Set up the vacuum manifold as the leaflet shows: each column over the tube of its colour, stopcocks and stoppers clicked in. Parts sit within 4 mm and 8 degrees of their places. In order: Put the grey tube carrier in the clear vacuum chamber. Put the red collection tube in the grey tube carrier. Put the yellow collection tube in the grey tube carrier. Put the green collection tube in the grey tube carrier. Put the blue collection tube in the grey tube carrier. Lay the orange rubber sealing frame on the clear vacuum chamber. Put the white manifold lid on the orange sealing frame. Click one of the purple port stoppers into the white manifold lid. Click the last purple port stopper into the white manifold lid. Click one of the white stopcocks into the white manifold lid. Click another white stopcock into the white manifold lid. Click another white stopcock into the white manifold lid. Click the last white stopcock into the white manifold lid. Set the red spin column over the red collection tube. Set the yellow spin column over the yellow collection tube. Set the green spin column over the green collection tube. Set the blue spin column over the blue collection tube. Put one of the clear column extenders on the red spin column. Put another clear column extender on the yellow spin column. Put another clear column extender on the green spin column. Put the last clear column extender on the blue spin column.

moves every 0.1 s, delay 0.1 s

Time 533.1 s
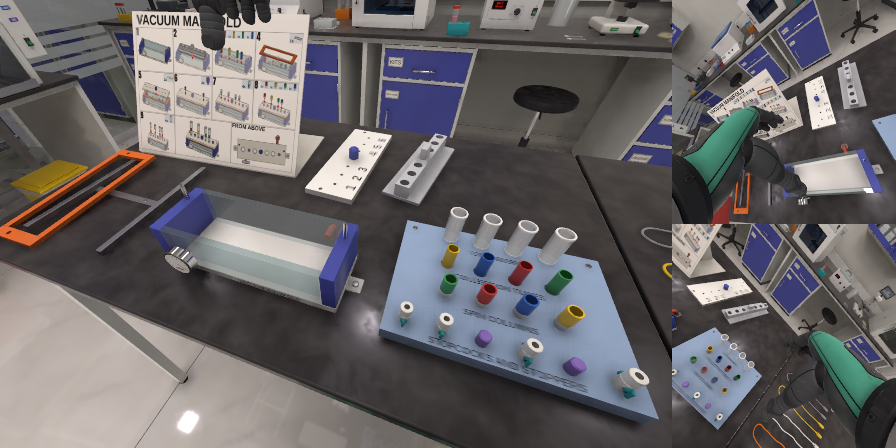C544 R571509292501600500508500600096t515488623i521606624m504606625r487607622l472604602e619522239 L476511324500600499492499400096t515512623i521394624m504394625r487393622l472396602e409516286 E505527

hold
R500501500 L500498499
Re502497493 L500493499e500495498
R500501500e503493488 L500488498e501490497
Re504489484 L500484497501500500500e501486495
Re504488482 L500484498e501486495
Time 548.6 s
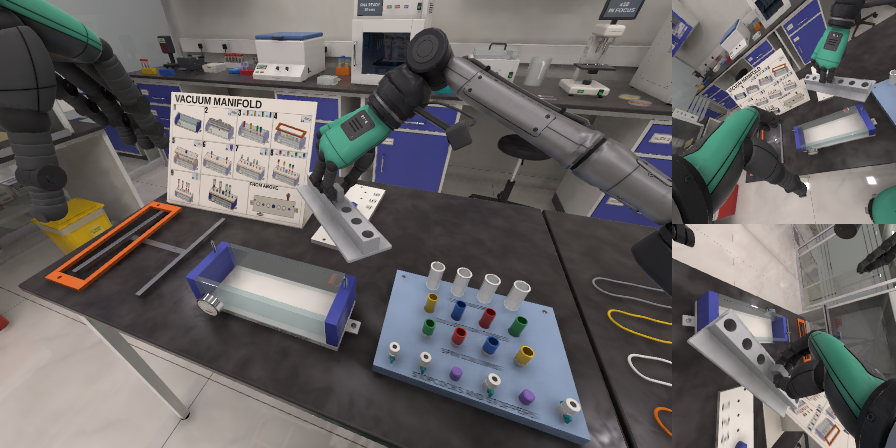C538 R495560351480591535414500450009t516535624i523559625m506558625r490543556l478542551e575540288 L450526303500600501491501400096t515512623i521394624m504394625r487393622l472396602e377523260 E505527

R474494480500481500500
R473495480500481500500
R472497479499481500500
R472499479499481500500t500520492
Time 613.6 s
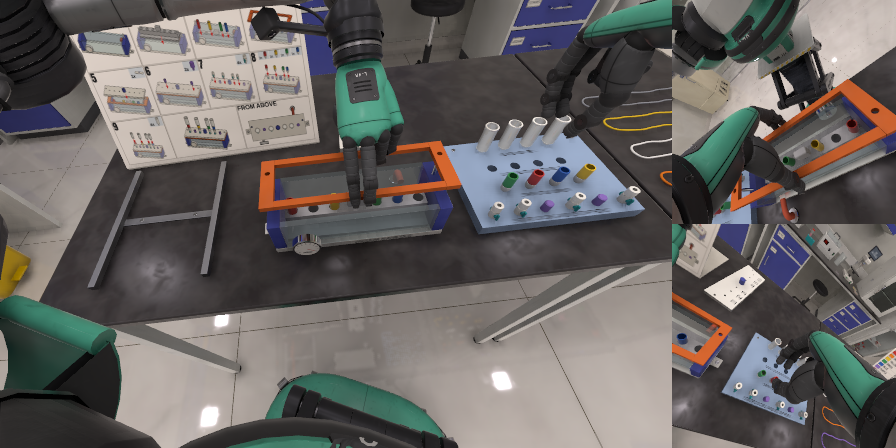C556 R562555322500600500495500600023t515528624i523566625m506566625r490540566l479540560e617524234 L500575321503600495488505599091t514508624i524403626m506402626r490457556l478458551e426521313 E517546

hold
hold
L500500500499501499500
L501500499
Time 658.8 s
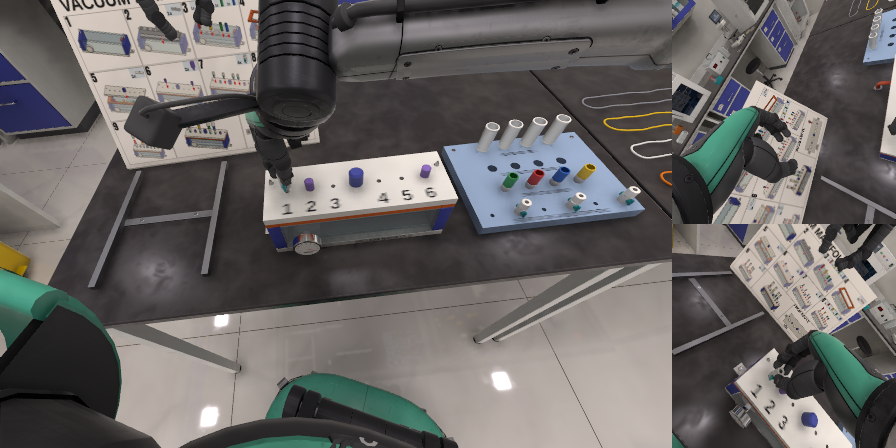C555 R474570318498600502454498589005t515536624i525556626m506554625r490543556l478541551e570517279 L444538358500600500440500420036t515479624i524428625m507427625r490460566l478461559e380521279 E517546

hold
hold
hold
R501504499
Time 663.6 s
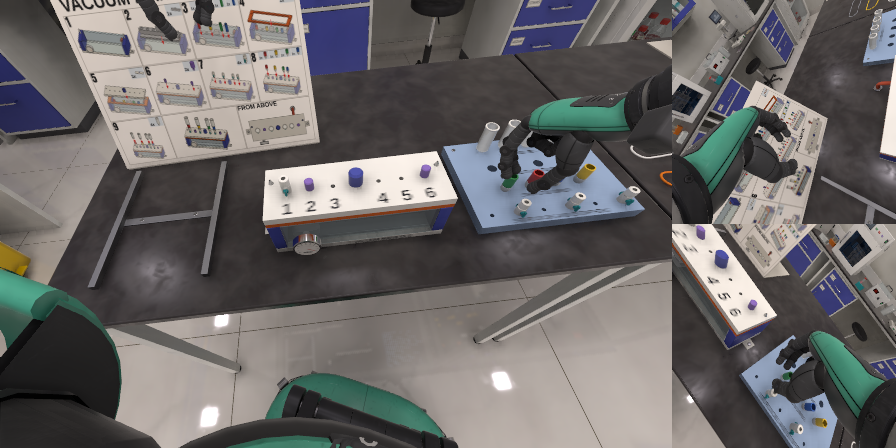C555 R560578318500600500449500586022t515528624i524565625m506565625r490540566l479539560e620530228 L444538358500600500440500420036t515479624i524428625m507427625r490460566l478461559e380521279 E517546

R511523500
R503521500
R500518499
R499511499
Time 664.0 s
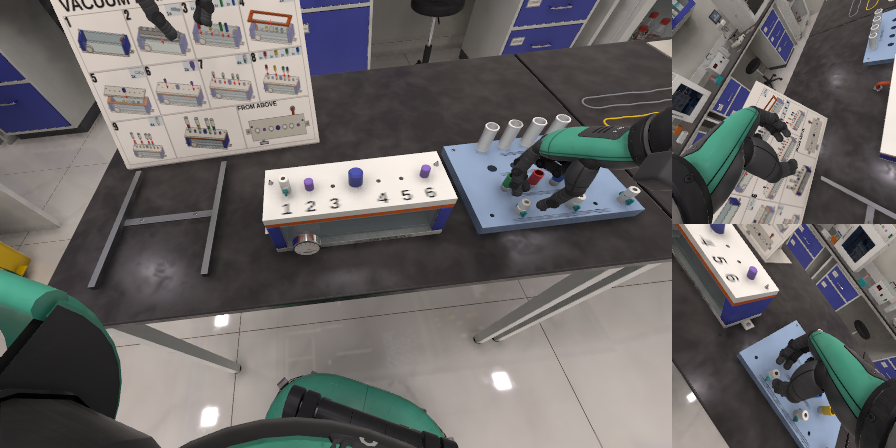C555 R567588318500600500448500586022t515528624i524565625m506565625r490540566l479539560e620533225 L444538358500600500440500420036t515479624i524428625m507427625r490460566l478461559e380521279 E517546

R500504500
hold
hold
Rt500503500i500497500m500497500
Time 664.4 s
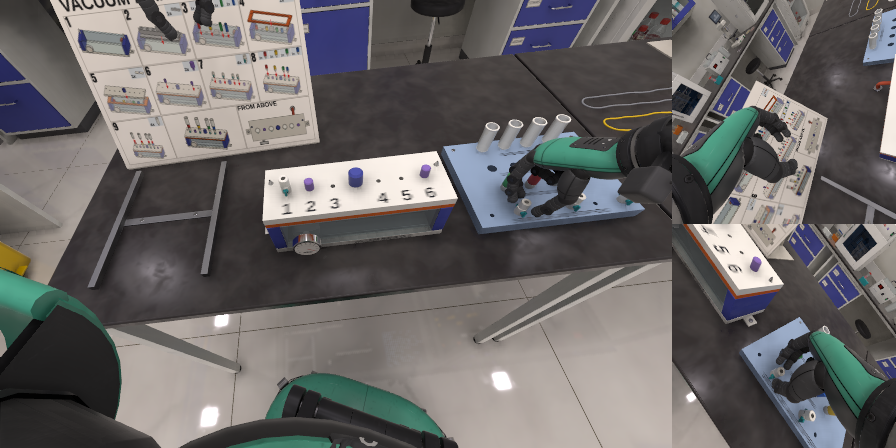C555 R567591318500600500448500586022t515528624i524565625m506565625r490540566l479539560e620534225 L444538358500600500440500420036t515479624i524428625m507427625r490460566l478461559e380521279 E517546

Rt500505500i500495500m500495500
Rt500505500i500495500m500495500
Rt500505500i500495500m500495500
Rt500505500i500495500m500495500
Rt500505500i500495500m500495500
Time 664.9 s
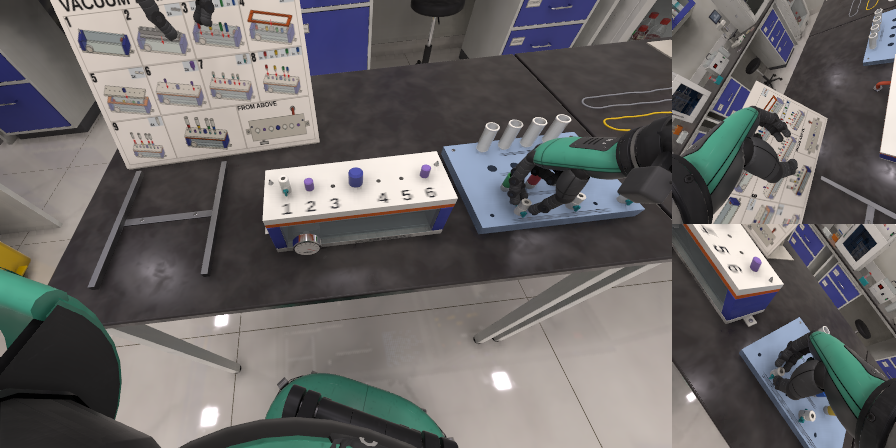C555 R567591318500600500448500586011t515534625i524560625m506560625r490540566l479539560e620534225 L444538358500600500440500420036t515479624i524428625m507427625r490460566l478461559e380521279 E517546

Rt500500499i500499500m500495500
Rt501505498i499497499m500498499
Rt501512496i498495498m500497497r500500497l500500498
Rt501516495i498493498m500496497l501500497
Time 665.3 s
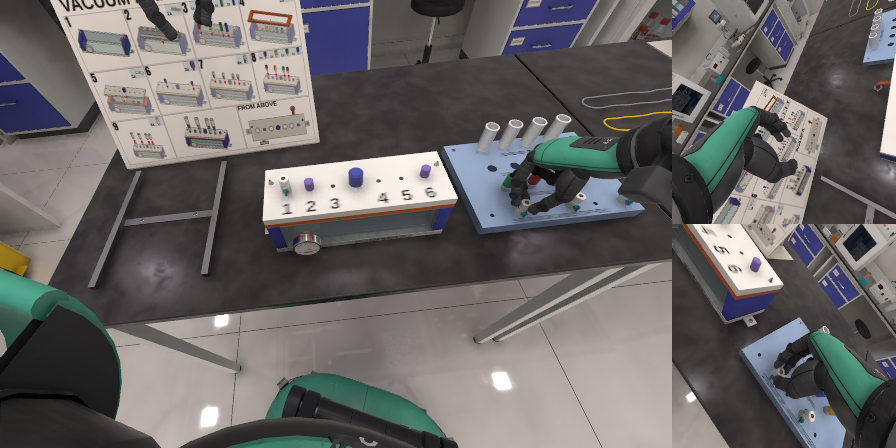C555 R567591319500600500448499586008t515534625i524557626m506556626r490540566l479539560e620534225 L444538358500600500440500420036t515479624i524428625m507427625r490460566l478461559e380521279 E517546

R500499500i499493497m500495497r500500497
R500493500m500494497r500500497l501501497
R499485500r500500497
R493476500t502514495m499493497r500500497l500500498
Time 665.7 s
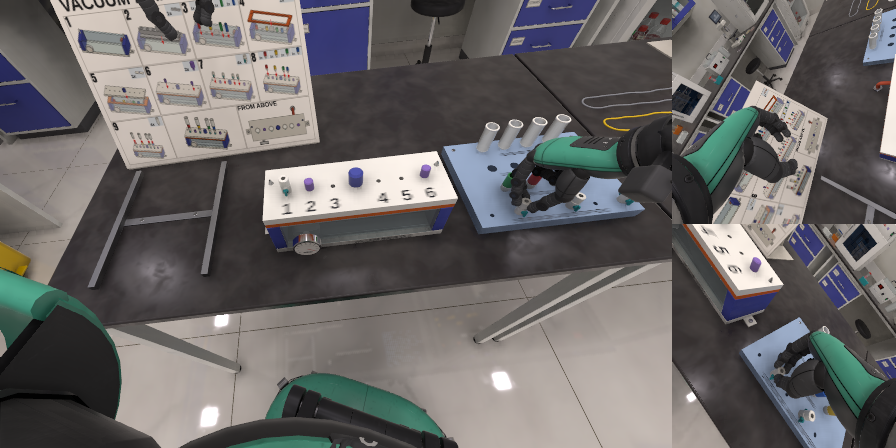C555 R567591318500600500448500586005t515537624i524557626m506557625r490540563l479539557e620534225 L444538358500600500440500420036t515479624i524428625m507427625r490460566l478461559e380521279 E517546

R485470500i498493498r500500497l500500498e499489506
R473467500l500500498e497487513
R463467501t502514495i498492497r500501497l500501498e494487521
R455468502i498491497l500501498e492487526
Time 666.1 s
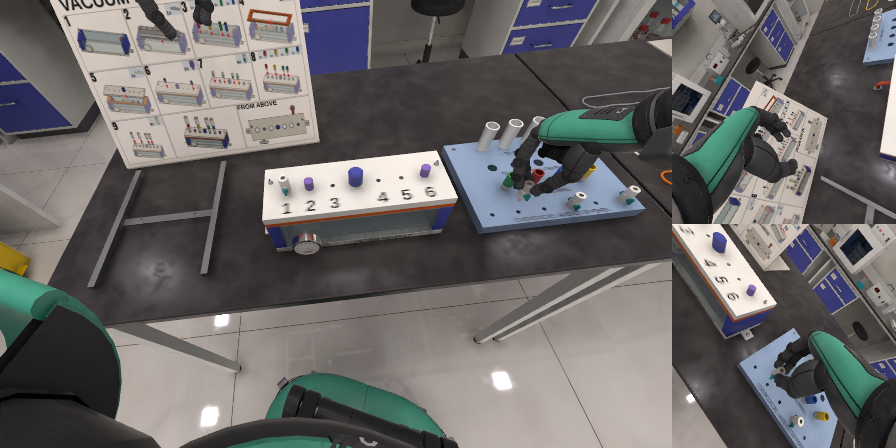C556 R561579318500600500448500586005t515537624i524557626m506557625r490540559l479540553e620530227 L444538358500600500440500420036t515479624i524428625m507427625r490460566l478461559e380521279 E517546

R452471501e490488529
R451474501500500501500r500501499l500501499e487486531
R450477501
R449480501
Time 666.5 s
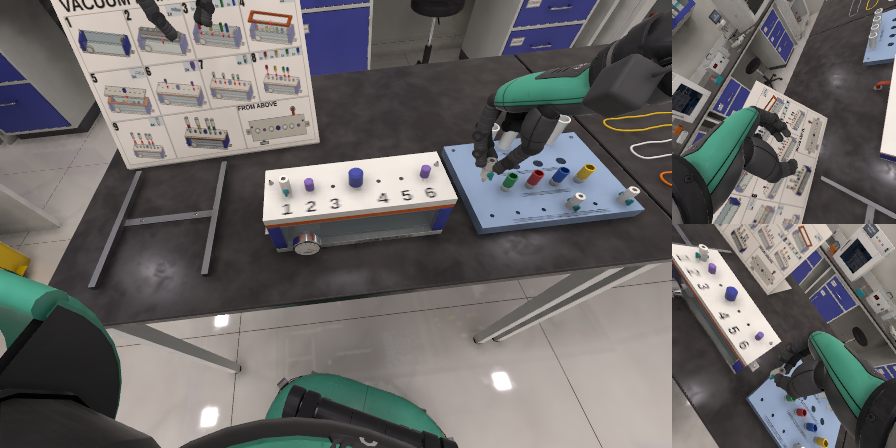C555 R543567319499600500448500586005t515537624i524557626m506556625r490541557l478541551e616525239 L444538358500600500440500420036t515479624i524428625m507427625r490460566l478461559e380521279 E517546

R448481501501500501500r499502499
R447483501e474484534
R447486501
R446491501
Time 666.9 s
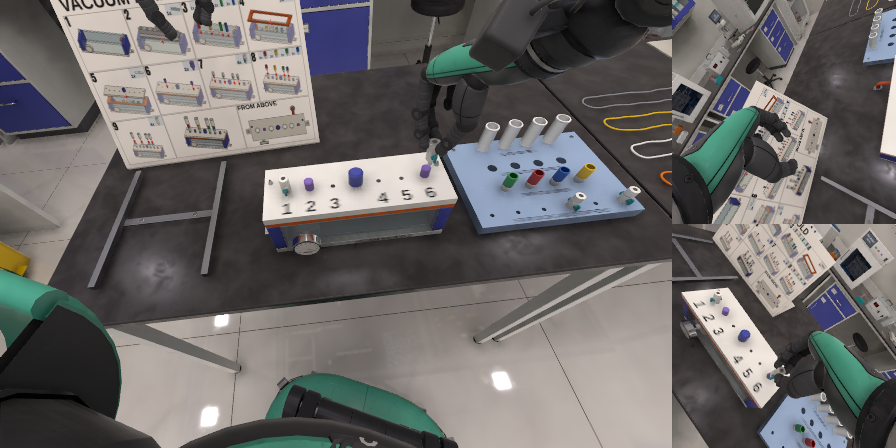C555 R522560319499600501448499586005t515537624i524557626m506556625r490543556l478542551e607519253 L444538358500600500440500420036t515479624i524428625m507427625r490460566l478461559e380521279 E517546

R446496501
R448506501501501501500e464492529
R454515500
R469523500
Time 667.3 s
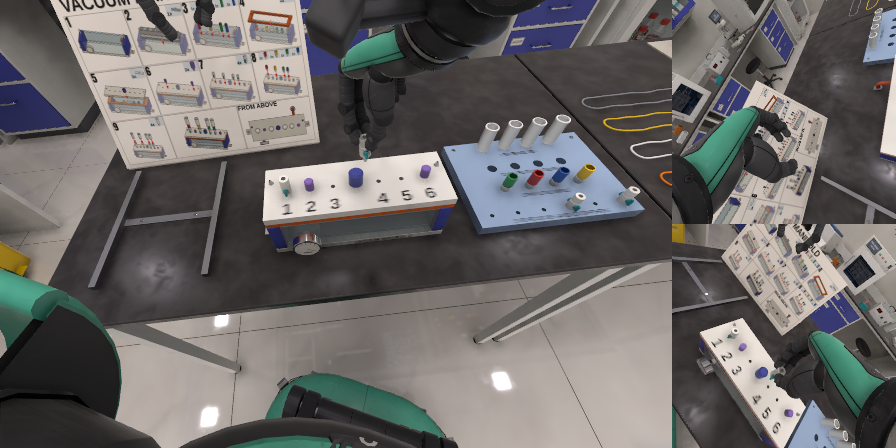C555 R500558320498600500449499586005t515537624i524557626m506556625r490543556l478542551e592514266 L444538358500600500440500420036t515479624i524428625m507427625r490460566l478461559e380521279 E517546

R484525500
R495518500
hold
hold
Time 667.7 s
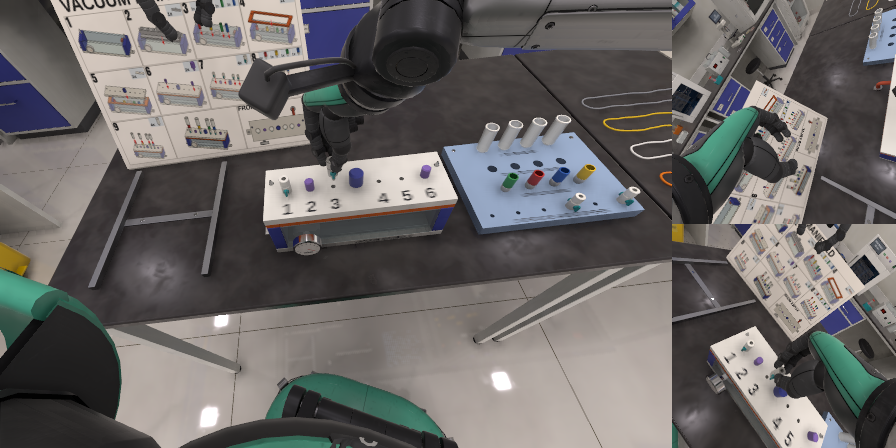C555 R491567320498600501449498586005t515537624i524557626m506556625r490543556l478542551e586517272 L444538358500600500440500420036t515479624i524428625m507427625r490460566l478461559e380521279 E517546

hold
R501503499502500502500
R501505499503500504500
R501507498
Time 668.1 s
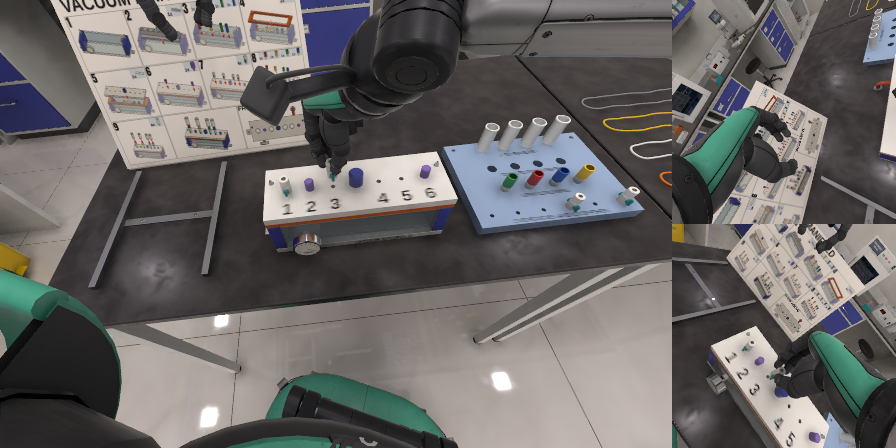C555 R491568320497600502449497586005t515537624i524557626m506556625r490543556l478542551e587518271 L444538358500600500440500420036t515479624i524428625m507427625r490460566l478461559e380521279 E517546

R501506499
R500507500
R500507500
R500505499
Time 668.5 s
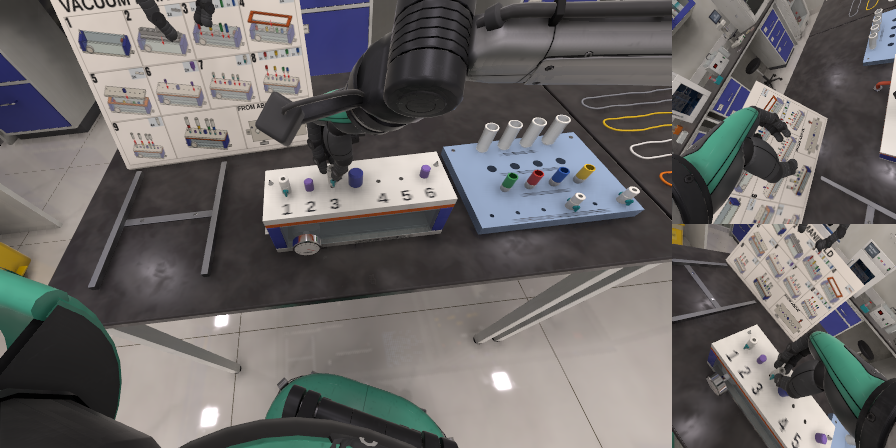C555 R491570319494600503449494586005t515537624i524557626m506556625r490543556l478542551e588520271 L444538358500600500440500420036t515479624i524428625m507427625r490460566l478461559e380521279 E517546

R500502499
hold
hold
R500504500
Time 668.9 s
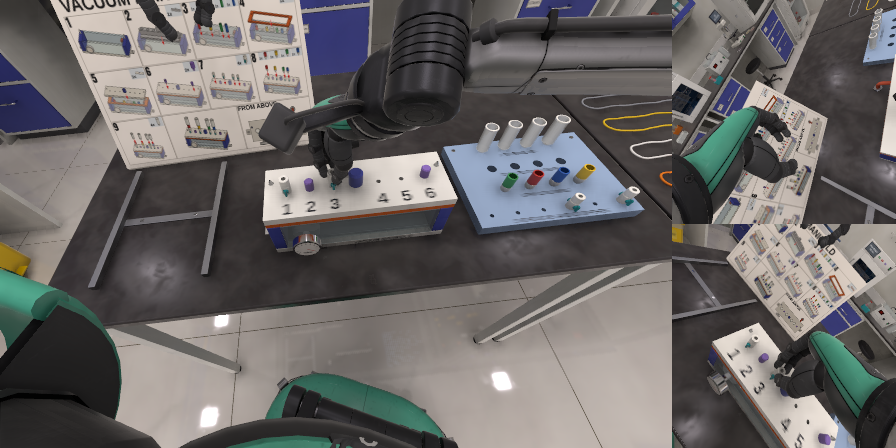C555 R491572319494600503449494586005t515537624i524557626m506556625r490543556l478542551e588521271 L444538358500600500440500420036t515479624i524428625m507427625r490460566l478461559e380521279 E517546

R500509500
R500511500
R501513499500500500500
R501513500e501502500
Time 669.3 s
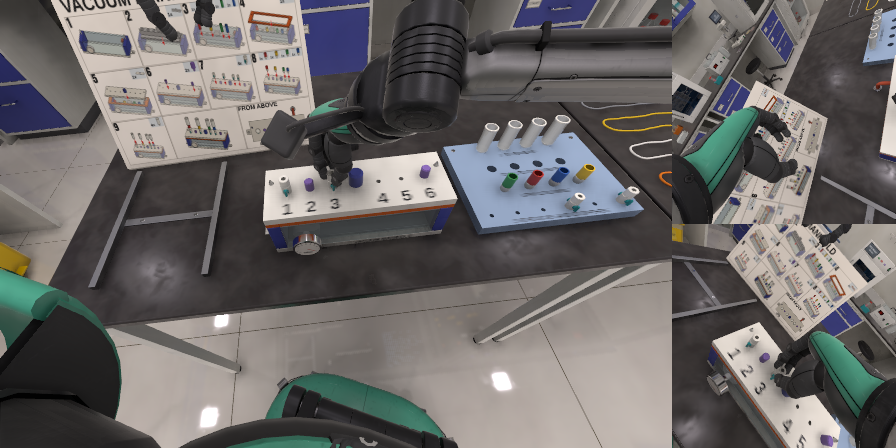C555 R491573320494600504449493586004t515537624i524557626m506556625r490543556l478542551e588522272 L444538358500600500439500420036t515479624i524428625m507427625r490460566l478461559e380521279 E517546

hold
hold
R500504500
R500498500
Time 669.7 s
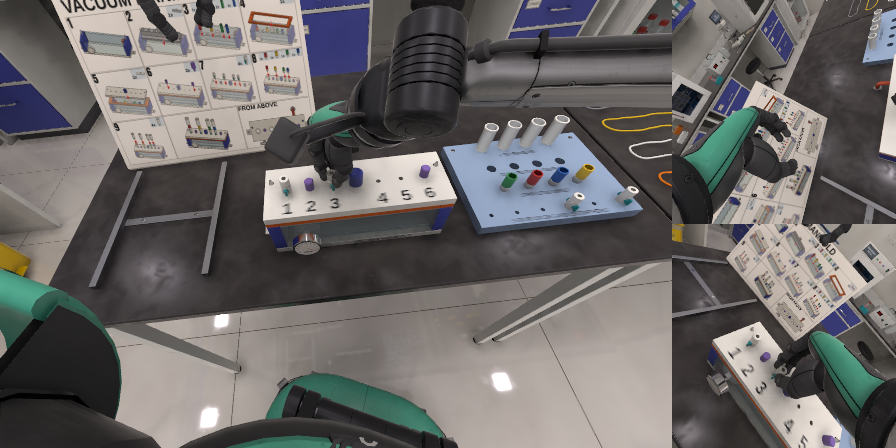C555 R491574320493600505449492586004t514537624i524557626m505556625r490543556l478542551e588521272 L444538358500600500439500420036t515479624i524428625m507427625r490460566l478461559e380521279 E517546

R500497500
hold
hold
hold
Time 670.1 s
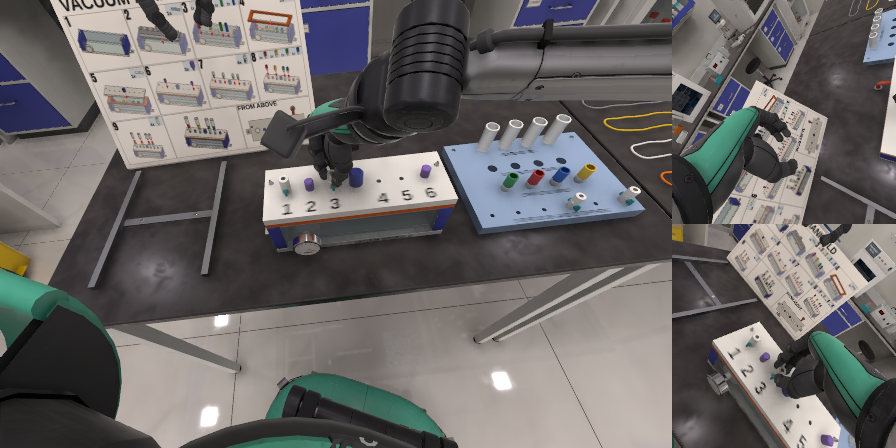C556 R491573319494600504449494586005t515537624i524557626m505556625r490543556l478542551e588521271 L444538358500600500440500420036t515479624i524428625m507427625r490460566l478461559e380521278 E517546

R500500500t501511497i498494498m500495498
Rt500504499i499498499m500498499
Rt500499500i500501500m500501500
Ri500501500m500502500
Rt500498500i500502500m500502500
Rt500498500i500502500m500502500
Rt500494500i500507500m500506500r500499501l500499501
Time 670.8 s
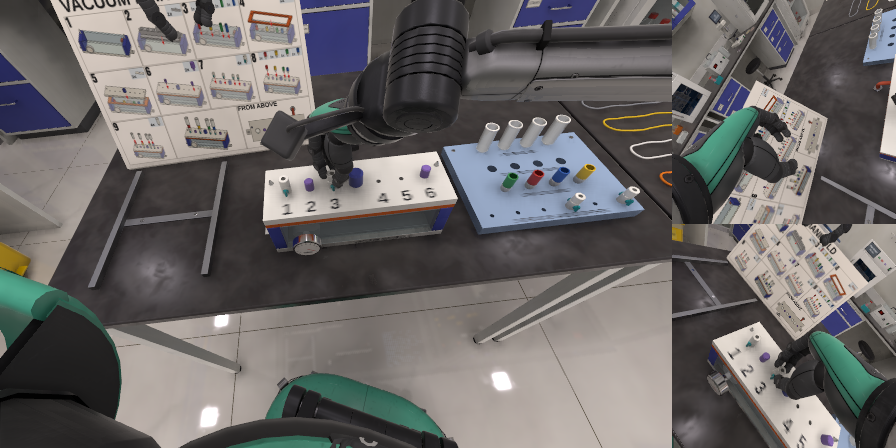C555 R491573319494600504449494586009t515535624i524560626m505559625r490543556l478542551e588521271 L444538358500600500440500420036t515479624i524428625m507427625r490460566l478461559e380521279 E517546

R500498500t500493500m500506500r500499502l500500503
R501487499t500496500r500498506l500499504
R505477499i500501499m501502500r500499504l501497504
R520477499500501500500r500499507l501498505
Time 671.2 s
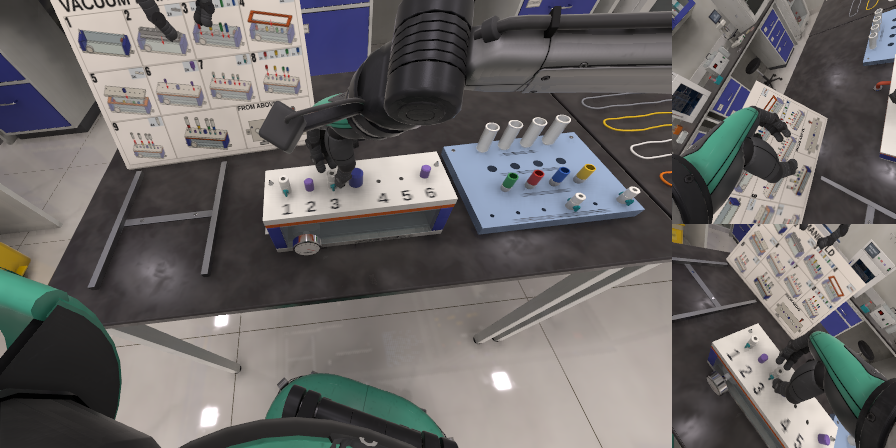C555 R491570319494600504449493586022t514529624i524566626m505565625r490541560l478541554e588520271 L444538358500600500440500420036t515479624i524428625m507427625r490460566l478461559e380521279 E517546

R536485500500502499500
R549493500499502499500r500499503e533498472
R555498500499502499500t500499500r500500501l500500501e535501467
R557501501499502499500r500500501e535506464
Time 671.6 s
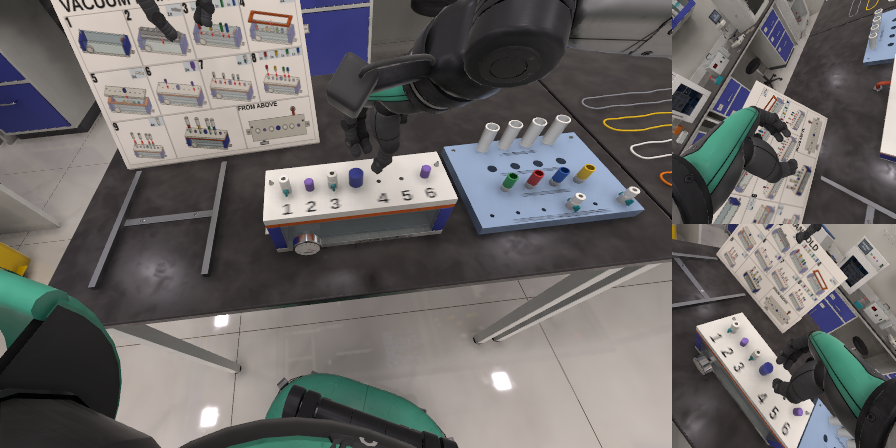C555 R506565319495600504451494587022t515529624i524566625m506565625r490540565l478539559e597518263 L444538358500600500440500420036t515479624i524428625m507427625r490460566l478461559e380521279 E517546

R557504501499503499500e530507464
R556505500498503499500
R556505500498503499500
R556506501499503499500
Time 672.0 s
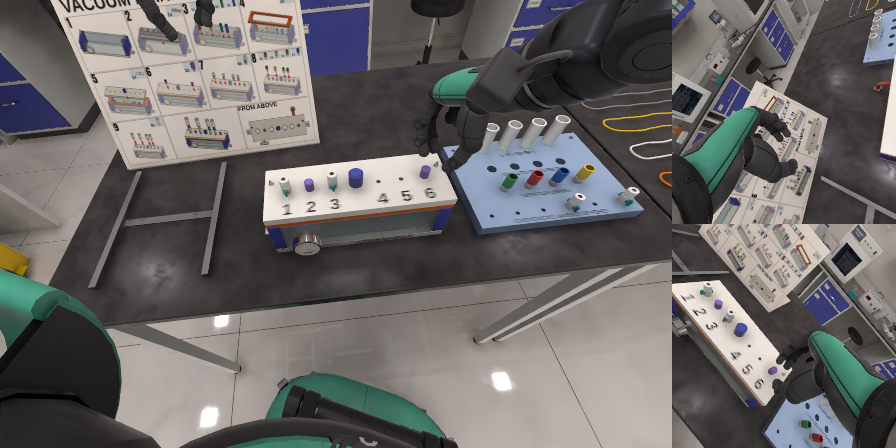C555 R527566320496600503454495589023t514528624i524566625m506565625r490540566l478539559e610521248 L444538358500600500439500420036t515479624i524428625m507427625r490460566l478461559e380521279 E517546

R556507501499503499500
R555509501499503498500
R555510501499503498500
R555511501499503499500e509505471
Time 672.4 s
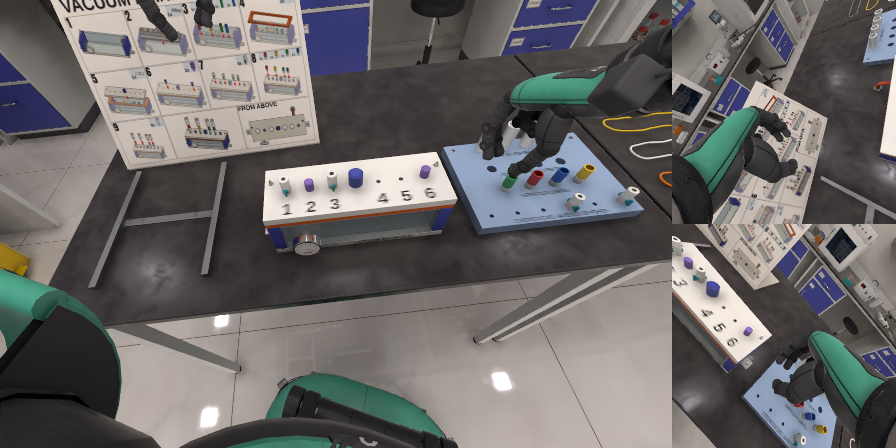C555 R549569320497600502458497591023t514528624i524566625m506565625r490540566l478539559e618525234 L444538358500600500439500420036t515479624i524428625m507427625r490460566l478461559e380521279 E517546

R555512500499503499500
R554514500499502499500
R552517500499502499500
R548521501499502499500
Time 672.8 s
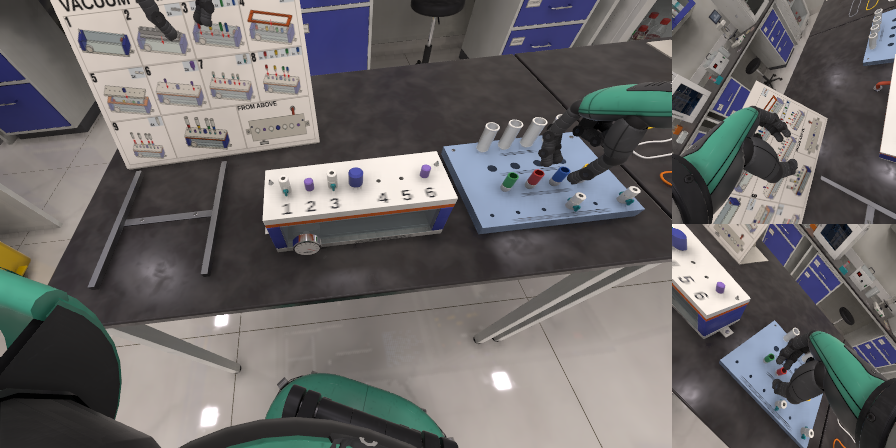C555 R574575321499600501462498592023t514528624i524566625m506565625r490540566l478539559e621528223 L444538358500600500440500420036t515479624i524428625m507427625r490460566l478461559e380521279 E517546

R541524500499502499500
R526525500499502499500
R512523500
R503521500
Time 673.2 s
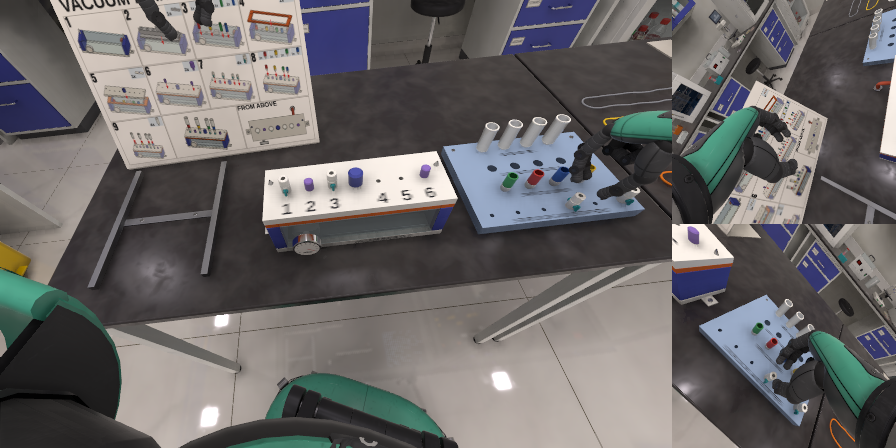C555 R589584321500600500464500593023t514528624i524566625m506565625r490540566l478539559e621531218 L444538358500600500440500420036t515479624i524428625m507427625r490460566l478461559e380521279 E517546

R500518500
R499512500
R500504500
hold
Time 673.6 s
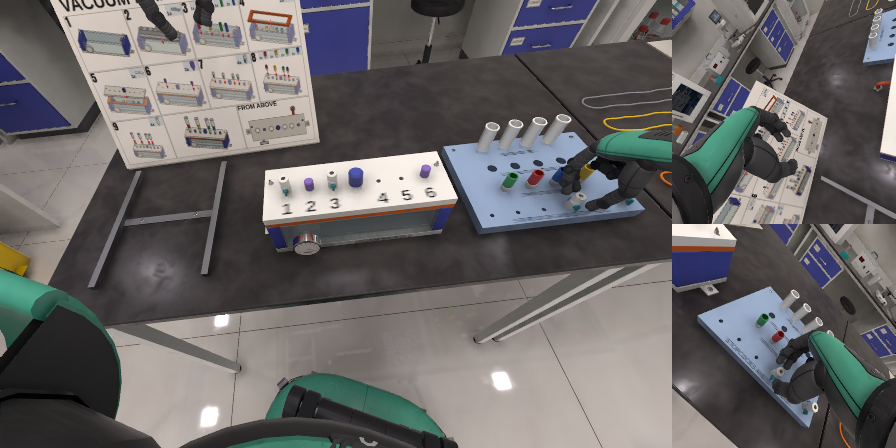C555 R589591321500600500464500593023t514528624i524566625m506565625r490540566l478539559e621533219 L444538358500600500440500420036t515479624i524428625m507427625r490460566l478461559e380521279 E517546

hold
Rt501502500i500499500m500497500
Rt501504500i500497500m500495500
Rt500504500m500495500
Rt500504500i500496500m500495500
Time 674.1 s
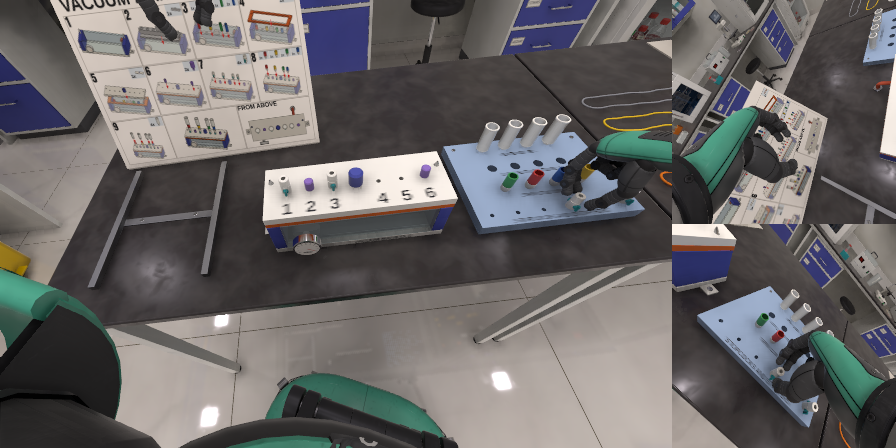C555 R589591321500600500464500593019t515530624i524565625m506562625r490540566l478539559e621533219 L444538358500600500440500420036t515479624i524428625m507427625r490460566l478461559e380521279 E517546

Rt500503500i500496500m500495500
Rt500503500m500495500
Rt500504500i500496500m500495500
Rt500499500i500496500m500500499
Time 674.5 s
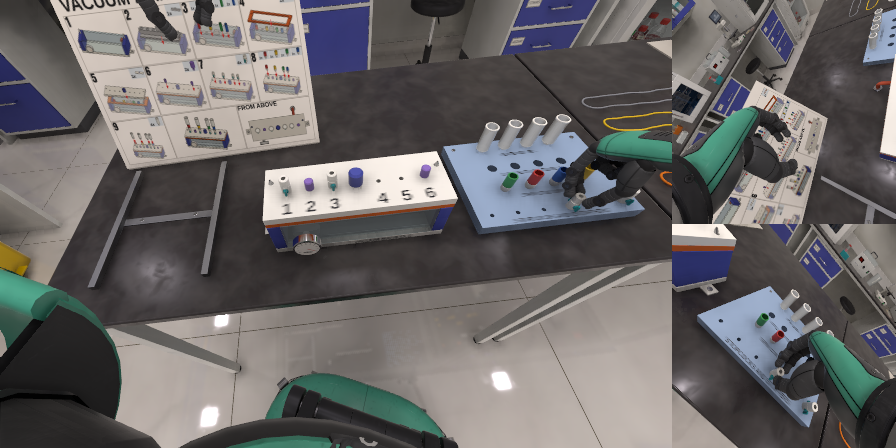C555 R589590321500600500464500593009t515534624i524560625m506556626r490540566l478539559e621533219 L444538358500600500440500420036t515479624i524428625m507427625r490460566l478461559e380521279 E517546

Ri500496500m500500499
Rt500504499i499500500m500497499
Rt501512497i499499499m499494498r500500498l501500499
Rt501514496i499497498m499493497r500500497l501501497
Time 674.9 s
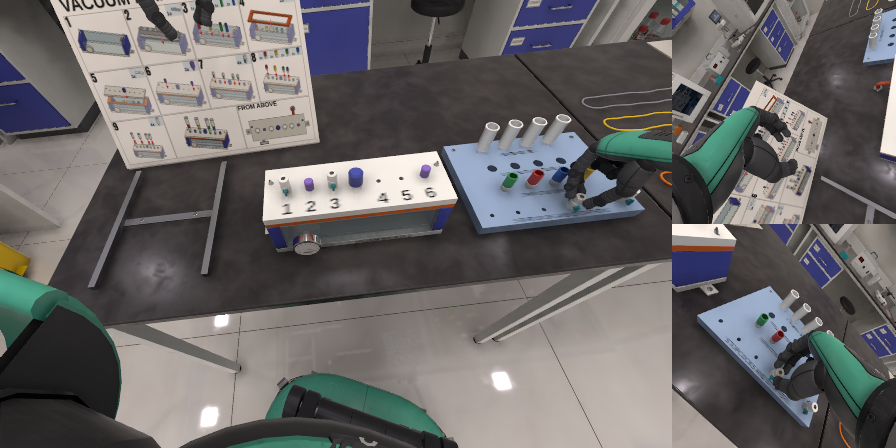C555 R589590321500600500464500593008t515534624i524558625m507555625r490540566l478539559e621533219 L444538358500600500440500420036t515479624i524428625m507427625r490460566l478461559e380521279 E517546

R500499500i499495498r500500497
R500493500t500510497r500500497l501501497
R499485500r500500497e500493500
R493477500r500500497l500500498
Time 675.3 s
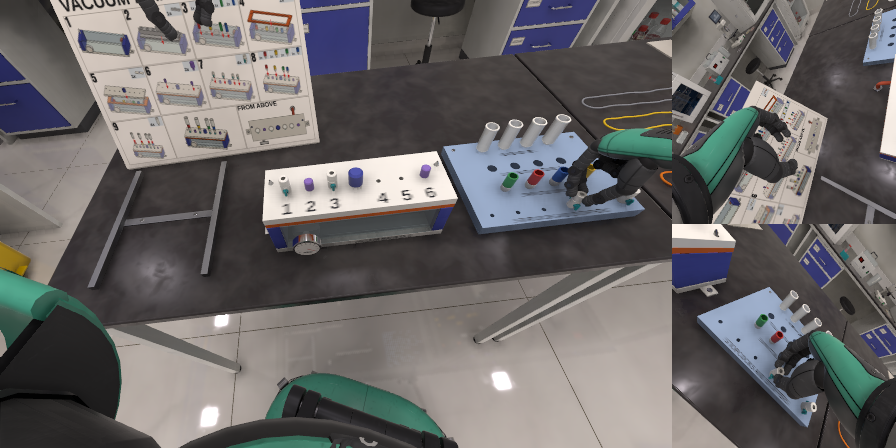C555 R589589321500600500464500593006t516536624i524558625m506555625r490540562l479540556e621533219 L444538358500600500440500420036t515479624i524428625m507427625r490460566l478461559e380521279 E517546

R484472500
R470470500r500501497l500500498
R460470501501500500500
R453473501r500501497l500501498
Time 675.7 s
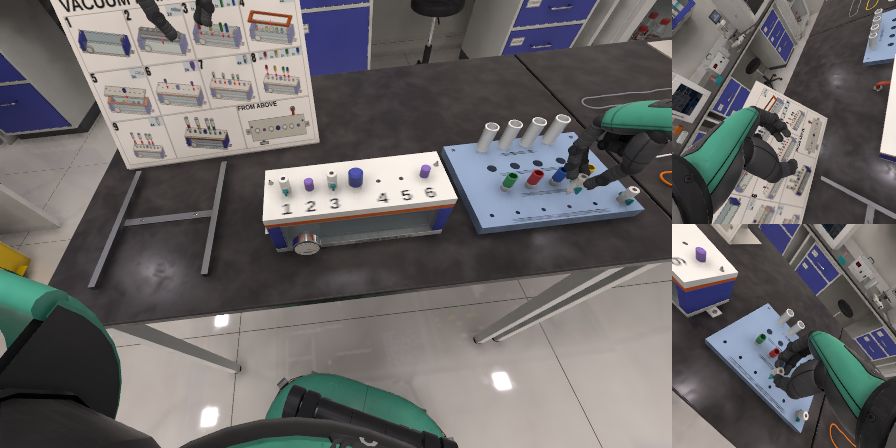C555 R581578321500600500464500593006t516536624i524558625m506554625r490541559l478540553e621530220 L444538358500600500440500420036t515479624i524428625m507427625r490460566l478461559e380521279 E517546

R451477501t500511496i499495498m500493497r500501498
R449480500500500501500t500513496i499494498m500492497l500501499e494489524
R448481501t500514495i499493498r500501499l500501499e492487527
R447483500501500501500t499512496i499495498r500501499e490486528
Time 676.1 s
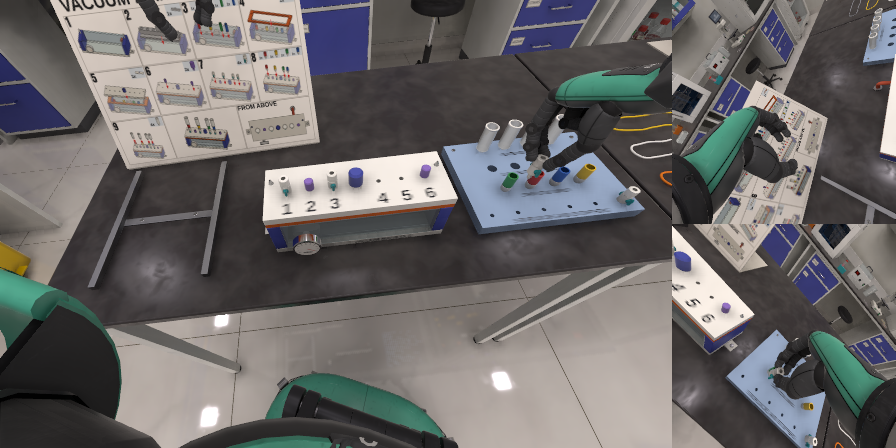C555 R560569321499600501464499593005t516536624i524558625m506554625r490542557l478541551e619526228 L444538358500600500440500420036t515479624i524428625m507427625r490460566l478461559e380521279 E517546

R447485501t499510497m499494497
R447487500501500501500t499509497i499496499
R446489500
R446491501m500494497
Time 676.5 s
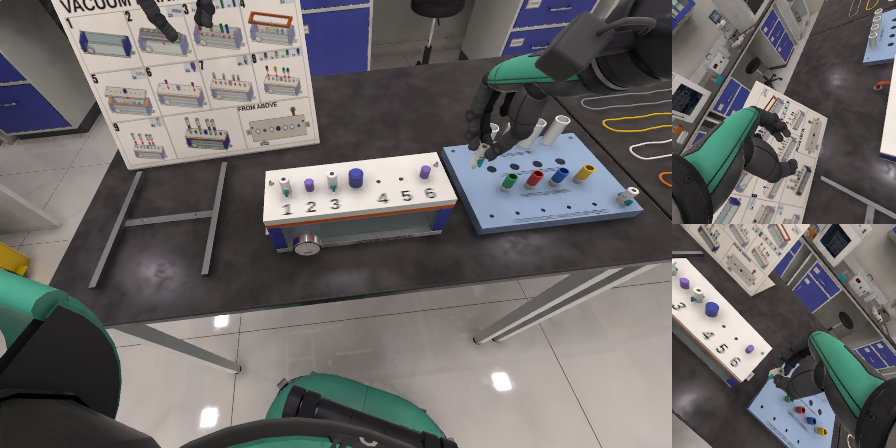C555 R542564321499600501464498593005t515536624i524558625m506554625r490543556l478542551e614521241 L444538358500600500440500420036t515479624i524428625m507427625r490460566l478461559e380521279 E517546

R446494501501500501500e475487535
R446499500e472487534
R449504500
R462512500
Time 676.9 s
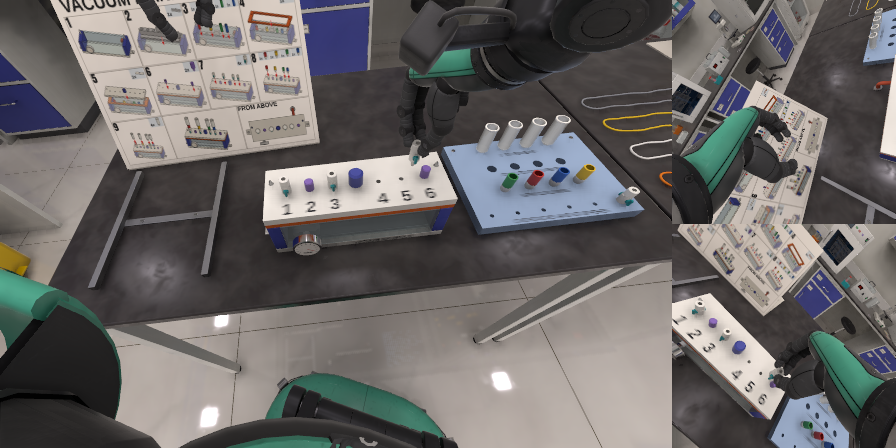C555 R520562321498600502464497593006t515535624i524558625m506554625r490543556l478542551e604516255 L444538358500600500440500420036t515479624i524428625m507427625r490460566l478461559e380521279 E517546

R477518500
R491514500t499511497
R497505500501500501500
Rm500493497
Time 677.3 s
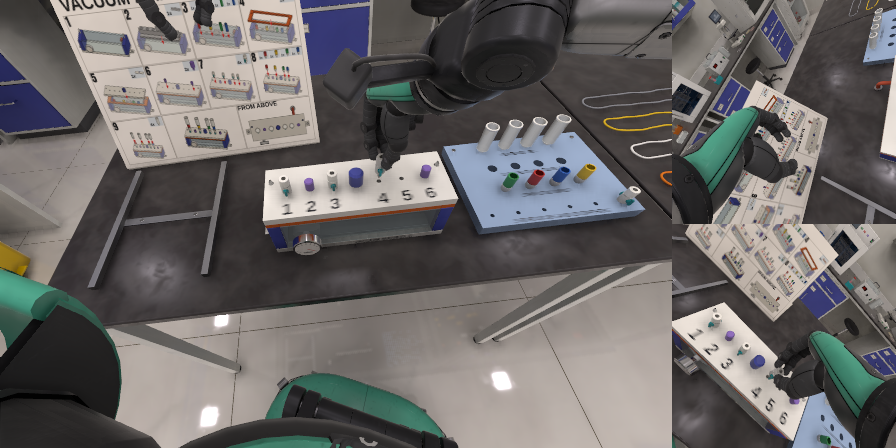C556 R508567321498600502464498593005t515535624i524558625m506554625r490543556l478542551e597517263 L444538358500600500440500420036t515479624i524428625m507427625r490460566l478461559e380521279 E517546

hold
hold
R501501500500495499500
R501502500500491498500
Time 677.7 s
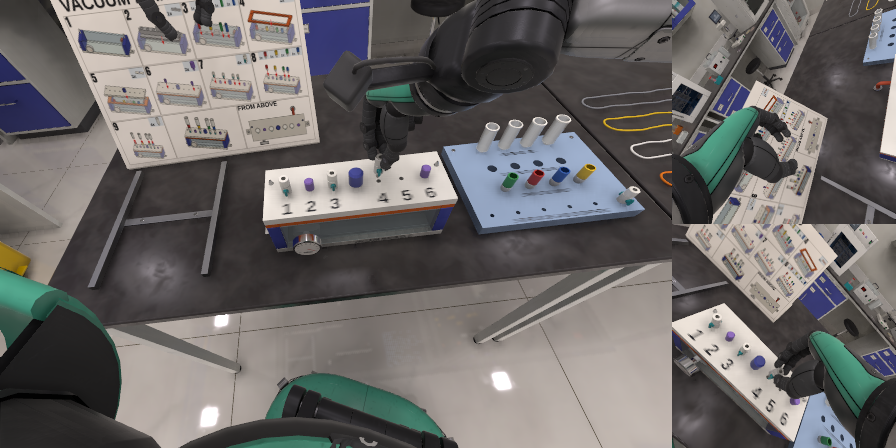C555 R508567321497600502464497593006t515535624i524558625m507554626r490543556l478542551e597517263 L444538358500600500440500420036t515479624i524428625m507427625r490460566l478461559e380521279 E517546

R500503500500488498500t500512496i499495498m499492496
R500503500500489499500
R500504500500493499500
R500505500
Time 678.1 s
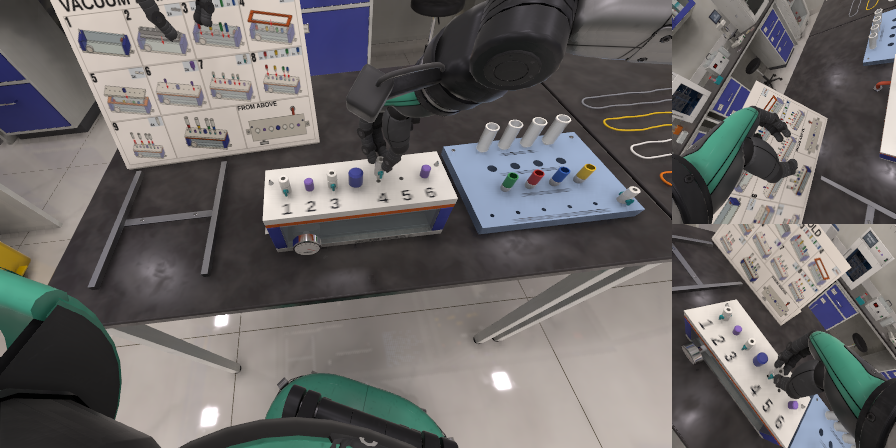C555 R508568321499600502451498587005t515536624i524557625m506554626r490543556l478542551e598519263 L444538358500600500440500420036t515479624i524428625m507427625r490460566l478461559e380521279 E517546

R500507500
R500508500
hold
R500502499
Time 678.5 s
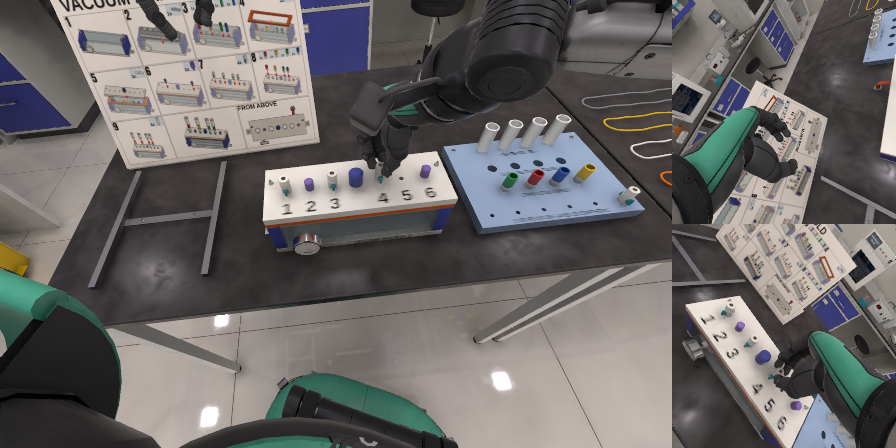C555 R508571322500600502449498586005t515536624i524558625m506554626r490543556l478542551e598520263 L444538358500600500440500420036t515479624i524428625m507427625r490460566l478461559e380521279 E517546

hold
hold
R500504500
R500509500
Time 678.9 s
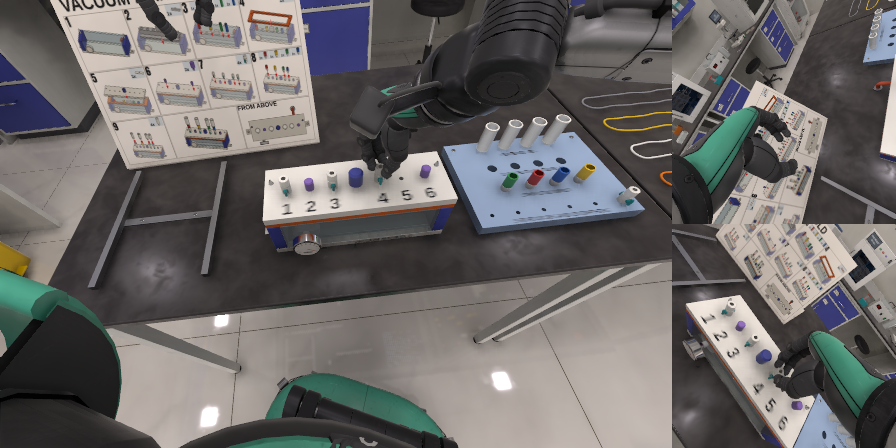C555 R508572321500600502449498586005t515536624i524558625m506554626r490543556l478542551e598521263 L444538358500600500440500420036t515479624i524428625m507427625r490460566l478461559e380521279 E517546

R500511500t500513496i498494498m499491495e501502500
R500513499t500514495
R500513499
Rm500493497
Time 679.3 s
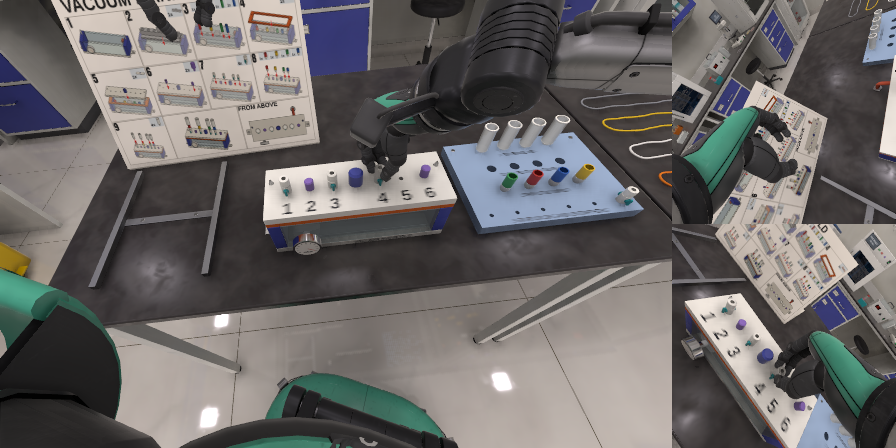C555 R508574322499600503450497586004t515536624i523557625m505552624r490543556l478542551e598521264 L444538358500600500439500420036t515479624i524428625m507427625r490460566l478461559e380521279 E517546

Rt502515495m500495498
hold
R501508499
R501503500
R500498500
R500497500
